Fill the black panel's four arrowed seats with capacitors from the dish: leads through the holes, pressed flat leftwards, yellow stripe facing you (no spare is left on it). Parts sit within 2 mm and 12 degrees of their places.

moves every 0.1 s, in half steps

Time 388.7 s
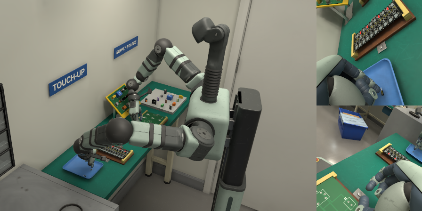C530 R502750634539592490475500403004t514527591i515551592m505537562r492534555e524650651 L450756551500600500493500400000t518463568i515460604m505463562r492466556e484664486

L481468493
L488478496
hold
hold
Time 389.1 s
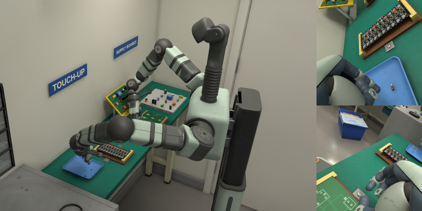C530 R502750634539592490475500403004t514527591i515551592m505537562r492534555e524650651 L447751551500600500493500400000t518463568i515460604m505463562r492466556e485662486

hold
Lt500500502i500498501
Lt499502515i498486504
Lt497516532i498469503
Lt496535534i499459499
Lt496544520i500465496
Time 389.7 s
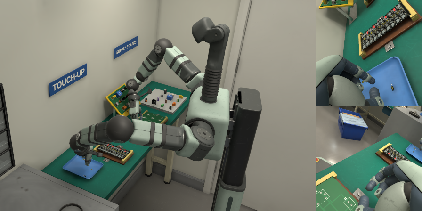C530 R502750634539592490475500403004t514527591i515551592m505537562r492534555e524650651 L447751551500600500493500400016t515476598i513431608m505463562r492466556e485662486

Lt498533506
hold
Lt499507498
hold
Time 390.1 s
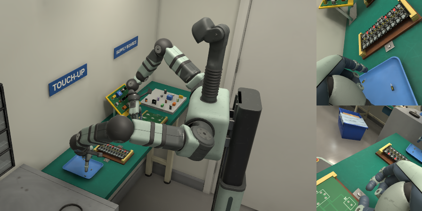C530 R502750634539592490475500403004t514527591i515551592m505537562r492534555e524650651 L447751551500600500493500400058t513508604i513411604m505463562r492466556e485662486

hold
Lt500501500
hold
L503498501500508500500t500491501i499508501
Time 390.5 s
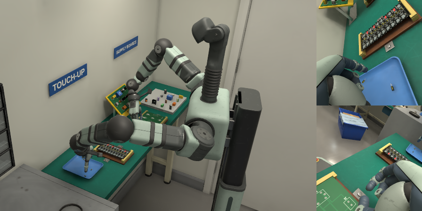C530 R502750634539592490475500403004t514527591i515551592m505537562r492534555e524650651 L447751551500600500493500400061t512511603i513411604m505463562r492466556e485662486

L501500502500522500500t500488496i500512496
L501500502500532500500t500488494i500514492
L502500503500534500500t500491490i500511488
L503498505500534500500t500491490i500509491
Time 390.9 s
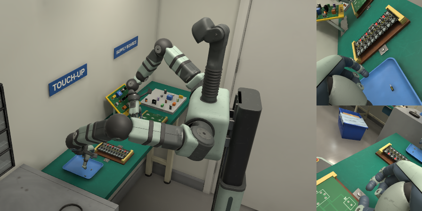C530 R502750634539592490475500403004t514527591i515551592m505537562r492534555e524650651 L447752551501600500473500404038t513497598i513428597m505463562r492466556e483663491

L502496503500536500500t501490493i501509495
L502496503500534500500t501489495i501510498
L502498503500534500500t501490498i501510499
L502498503500534500500t501491499i501510500
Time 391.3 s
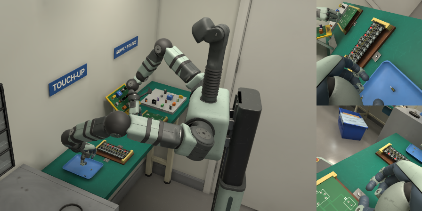C530 R502750634539592490475500403004t514527591i515551592m505537562r492534555e524650651 L447751552501600500451500413023t513486591i514438592m505463562r492466556e482665498

L502498503500534500500t501491500i501505500
L502498503500536500500i501505500
L501500502500534500500t500495500i500504500
L502502503501534502500t500503500i500502500
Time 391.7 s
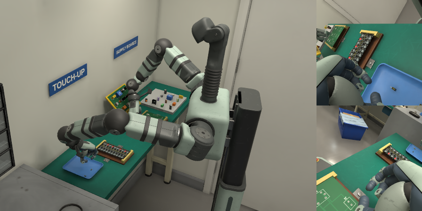C530 R502750634539592490475500403004t514527591i515551592m505537562r492534555e524650651 L447751553501600499428500431008t514475591i515447592m505464562r492466556e481668506

L504504502500534500500t500503499i501504499m500500498r500500498
L504506502500534500500t500501500i500501500m500500501r500501500
L502510503500534500500t500496500m500500501
L502514503500534500500r500500501
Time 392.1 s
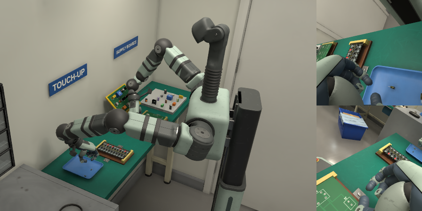C530 R502750634539592490475500403004t514527591i515551592m505537562r492534555e524650651 L447753554500600499413500452008t514476591i515449592m505464562r492467555e481673513

L504516502500536500500t500500499i500501500
L503518501500532500500t500499499i500503499m500500498r500499498
L503520501500526500500t500498500i500500499m500499500r500500501
L503516501500516500500t500499500i500501499r500501500
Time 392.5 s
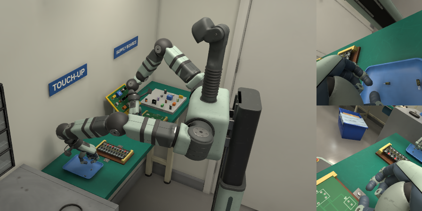C530 R502750634539592490475500403004t514527591i515551592m505537562r492534555e524650651 L447757555500600499404500474005t514474590i515450591m505464561r492466555e481680520

L503508498i500499501m500500501r500500501
Li500500501
Lt500499501i500499501
hold
hold
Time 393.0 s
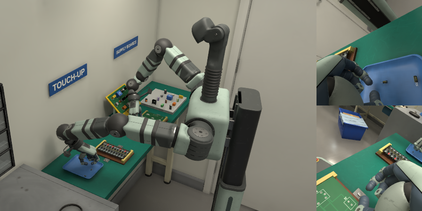C530 R502750634539592490475500403004t514527591i515551592m505537562r492534555e524650651 L447758555500600499403500476004t514473591i515448592m505464562r492466556e481682521

hold
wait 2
L506500494503502501500
L507502493
L509504492500502500500
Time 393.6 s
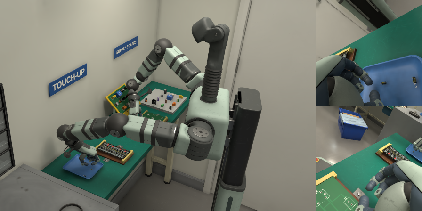C530 R502750634539592490475500403004t514527591i515551592m505537562r492534555e524650651 L448759555500600500403500477004t514473591i515448592m505464562r492466556e481681520

L502496499
L499494503500500500500
hold
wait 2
L502498496
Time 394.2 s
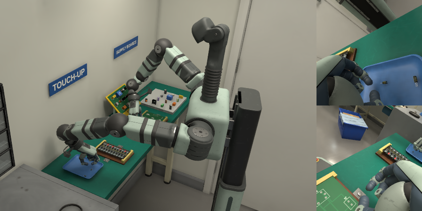C530 R502750634539592490475500403004t514527591i515551592m505537562r492534555e524650651 L447758555500600500403500477004t514473591i515448592m505464562r492466556e481682521

hold
hold
L503498498
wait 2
L505498497
L507500496
L507504493501500502500
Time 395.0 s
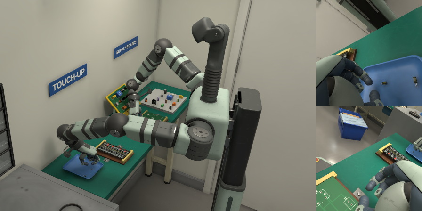C530 R502750634539592490475500403004t514527591i515551592m505537562r492534555e524650651 L448759555500600500403500477004t514473591i515448592m505464562r492466556e481681520

L509506492501502502500
L511504491
L500496500500500500500
hold
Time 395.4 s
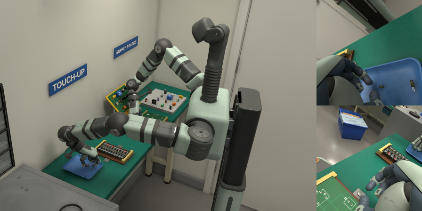C530 R502750634539592490475500403004t514527591i515551592m505537562r492534555e524650651 L448759554500600500402500478004t514473591i515448592m505464562r492466556e481680520

hold
hold
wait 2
L503496498
hold
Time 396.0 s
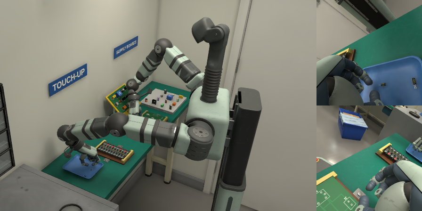C530 R502750634539592490475500403004t514527591i515551592m505537562r492534555e524650651 L448759554500600500403500478004t514473591i515448592m505464562r492466556e481681520

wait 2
L504500495
L506504491
L508506490500502500500
L509504492
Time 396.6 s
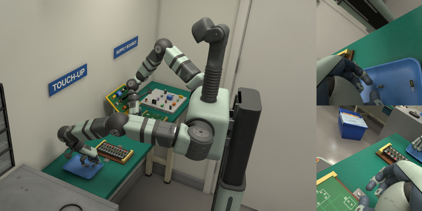C530 R502750634539592490475500403004t514527591i515551592m505537562r492534555e524650651 L449760553500600500402500478004t514473591i515448592m505464562r492466556e481680520

L509504492501502502500
L509506492501502502500
L507506493500502500500
L505508497
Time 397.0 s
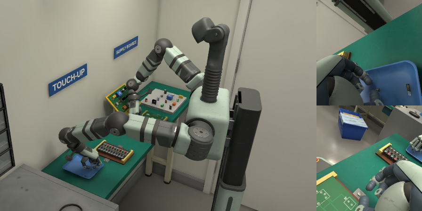C530 R502750634539592490475500403004t514527591i515551592m505537562r492534555e524650651 L450761552500600500402500480004t514473591i515448592m505464562r492466556e481679519

L503508498
L503506498
L503504498
L503504498
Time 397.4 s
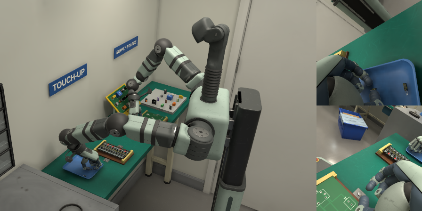C530 R502750634539592490475500403004t514527591i515551592m505537562r492534555e524650651 L450763552500600500402500480004t514473591i515448592m505464562r492466556e481681520

hold
L503502498
L503504498
L503498498
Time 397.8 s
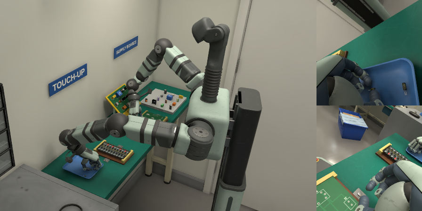C530 R502750634539592490475500403004t514527591i515551592m505537562r492534555e524650651 L450764552500600500402500480004t514473591i515449592m505464562r492466556e481681520

hold
hold
hold
hold
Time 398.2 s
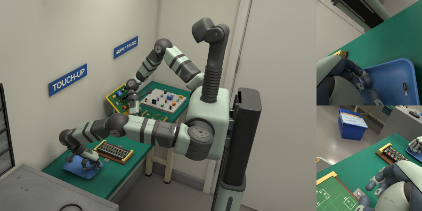C530 R502750634539592490475500403004t514527591i515551592m505537562r492534555e524650651 L450763552500600500402500480004t514473591i515448592m505464562r492466556e481681520

hold
L502498496
Li499500499
hold
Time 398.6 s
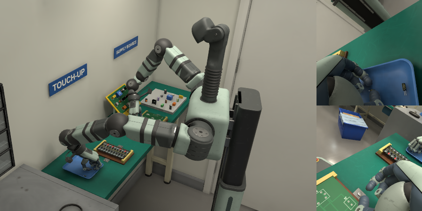C530 R502750634539592490475500403004t514527591i515551592m505537562r492534555e524650651 L450763552500600500402500480004t514473591i515448591m505464562r492466556e481681520

hold
L502496499i500500501
L501496502i500500501
hold
L503500501
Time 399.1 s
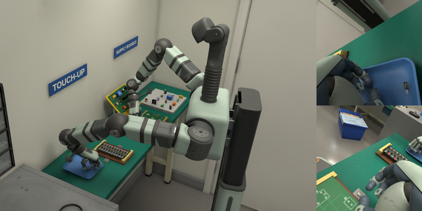C530 R502750634539592490475500403004t514527591i515551592m505537562r492534555e524650651 L450763553500600500402500480004t514473591i515448592m505464562r492466556e481681520

L502500499
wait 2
Lt500498500i500502500
Lt500495500i500506500
Li501506500
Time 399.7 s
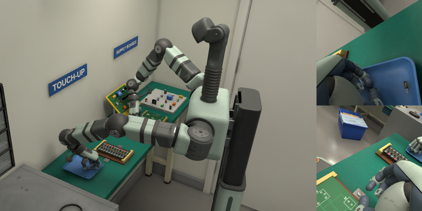C530 R502750634539592490475500403004t514527591i515551592m505537562r492534555e524650651 L450763553500600500402500480000t514470591i515451592m505464562r492466556e481681520

Lt500496499i501506499
Lt500497500i501505499
Lt500497499
Lt500501499i500501499
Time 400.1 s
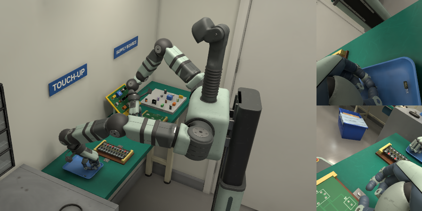C530 R502750634539592490475500403004t514527591i515551592m505537562r492534555e524650651 L450763553500600500402500480000t514468591i516455592m505464562r492466556e481681520

Lt500499498i500503498m500500498r500500498
Lm500500497
Lt501497499r500500497
Lm500500497
